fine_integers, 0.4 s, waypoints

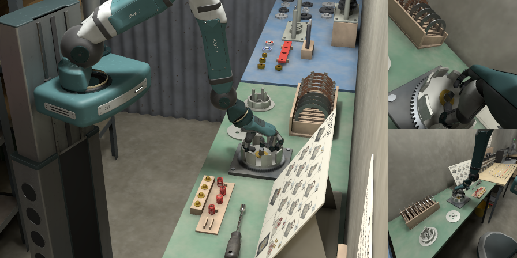R 449 310 39, -2 7 -100, 85 53 2, 26, tips 16 18 107, 17 75 108, 7 44 65. Base. Camera 1182 -1097 1041, -50 71 -50, 83 56 -2
44852,31032,3924,-15059,-27042,-770,2627,1646,1847,10706,1693,7502,10812,653,4447,6463,0,0,0

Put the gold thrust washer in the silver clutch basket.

44644,30997,5391,-15036,-27000,-690,3180,1546,1298,10709,1596,7588,10809,654,4456,6465,0,0,4
